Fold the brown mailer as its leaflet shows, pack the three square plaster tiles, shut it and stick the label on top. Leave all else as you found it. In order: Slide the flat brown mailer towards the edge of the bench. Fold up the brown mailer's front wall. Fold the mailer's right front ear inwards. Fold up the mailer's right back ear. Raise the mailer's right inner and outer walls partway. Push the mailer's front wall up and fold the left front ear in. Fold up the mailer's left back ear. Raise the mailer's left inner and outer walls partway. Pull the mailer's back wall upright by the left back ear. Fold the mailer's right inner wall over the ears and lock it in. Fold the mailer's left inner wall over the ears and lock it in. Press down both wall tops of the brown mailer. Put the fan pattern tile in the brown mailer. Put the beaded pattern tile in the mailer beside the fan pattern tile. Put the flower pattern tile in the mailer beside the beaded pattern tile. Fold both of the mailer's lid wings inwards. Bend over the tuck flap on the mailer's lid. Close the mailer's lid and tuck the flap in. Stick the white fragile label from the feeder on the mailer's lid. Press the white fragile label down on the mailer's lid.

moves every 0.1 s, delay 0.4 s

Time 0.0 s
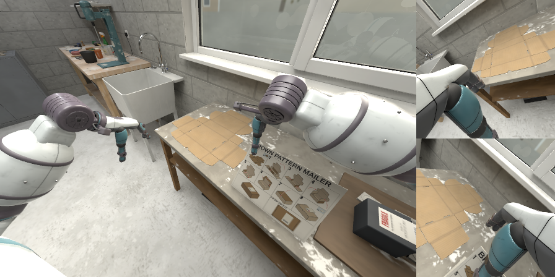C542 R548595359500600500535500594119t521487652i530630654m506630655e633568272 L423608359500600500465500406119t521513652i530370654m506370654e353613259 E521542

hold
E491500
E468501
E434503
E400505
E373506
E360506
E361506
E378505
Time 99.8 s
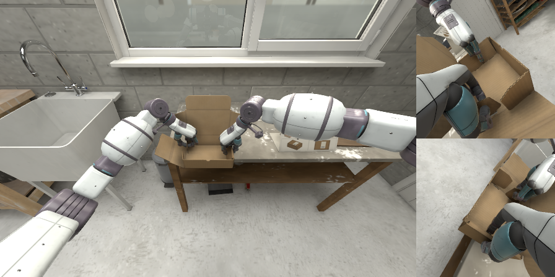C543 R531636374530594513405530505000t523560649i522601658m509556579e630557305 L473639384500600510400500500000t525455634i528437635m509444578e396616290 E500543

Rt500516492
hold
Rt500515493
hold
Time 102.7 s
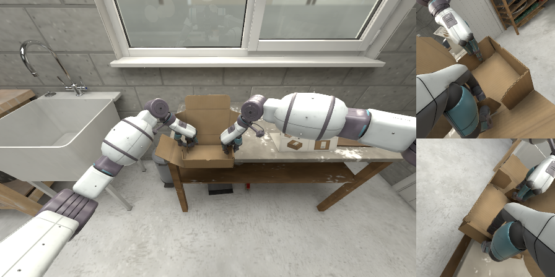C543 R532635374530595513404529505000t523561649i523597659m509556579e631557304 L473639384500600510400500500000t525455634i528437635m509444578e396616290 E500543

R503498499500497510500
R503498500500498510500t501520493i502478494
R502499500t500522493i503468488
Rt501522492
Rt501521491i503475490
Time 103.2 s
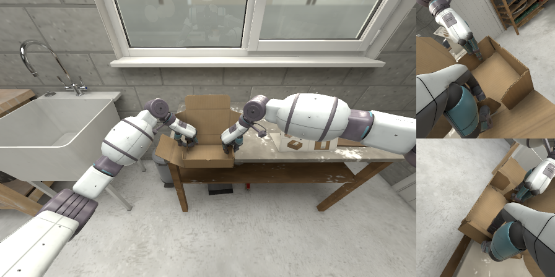C543 R532634374523596514403523502000t523561649i523595659m509556579e634559301 L473639384500600510400500500000t525455634i528437635m509444578e396616290 E500543

Rt502522489
Ri504477492
hold
hold
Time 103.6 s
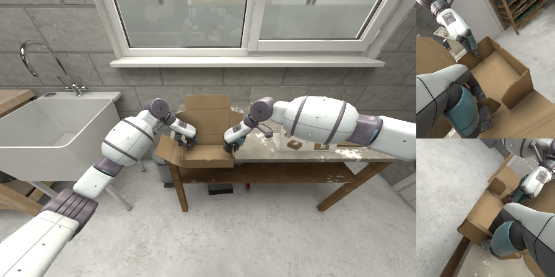C543 R533634374516598514401516501000t522562652i522586654m509556579e635560299 L474639384500600510400500500000t525455634i528437635m509444578e396616290 E500543

R501502501500500505500e505501495
R503505502500499509500
R503509502500499509500
R501511501
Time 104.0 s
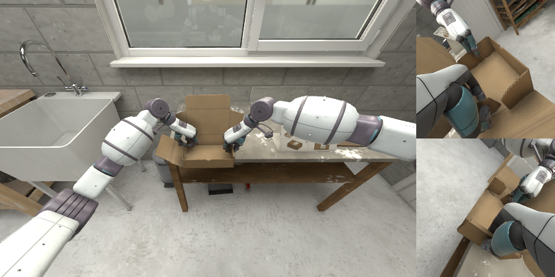C543 R533634374516598514401516501000t522562651i523586654m509556579e635560299 L474639384500600510400500500000t525455634i528437635m509444578e396616290 E500543

R500514500500500502500
R500518500
R500522500t503528486i503478494
R501524500
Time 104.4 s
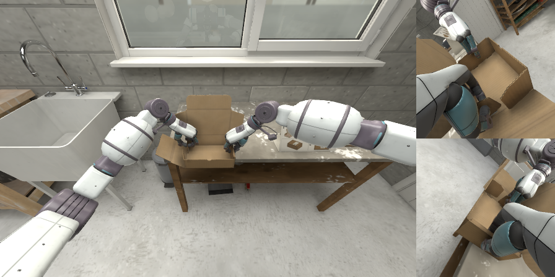C543 R533636375506599514400506500000t523562651i523585653m509556579e638563297 L473638384500599510400500500000t525455634i528437635m509444578e395616290 E500543

R501525499
R501526500
hold
hold
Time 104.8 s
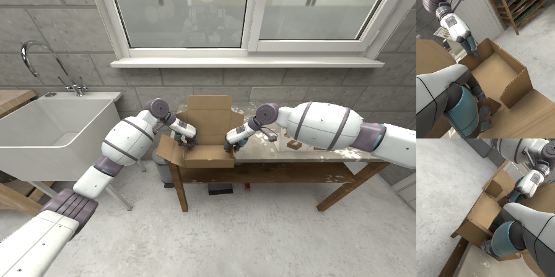C543 R533637376504599516400504500000t522560652i523583653m509557577e638564297 L473638385500599510400500500000t525455634i528437635m509444578e396616291 E500543

hold
hold
R502522499 L500501502t501487494i502511493
R502518499 L501500501t500498499i500502499
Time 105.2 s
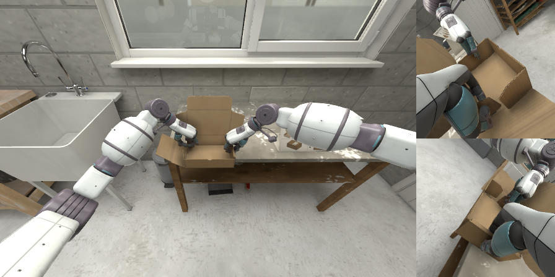C543 R533637376504599516400504500000t522559652i523583653m509557577e638565297 L474638385500599510400500500000t525455634i528437635m509444578e396617291 E500543

R501515500 Lt500501500i499500500
R501512500 L501501501i499499500
Lt500501500i500499500
R501512500 L500499501i500499500
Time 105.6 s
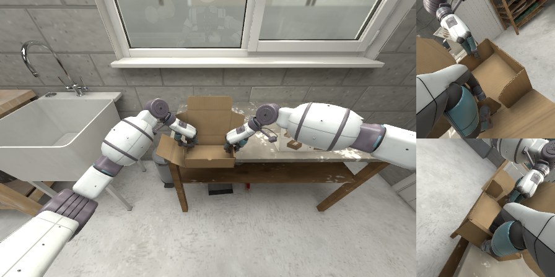C543 R533637376504599515400504500000t522559652i523583653m509557577e638565297 L474638384500599510400500500000t525455634i529437635m509444578e396616290 E500543

L500485500t500504499i499496500
L499470500t500508499i499488500m500501506
L498460500t499511501i498486500m500501507
L494462498499500499500t499510501i498487500m500500507
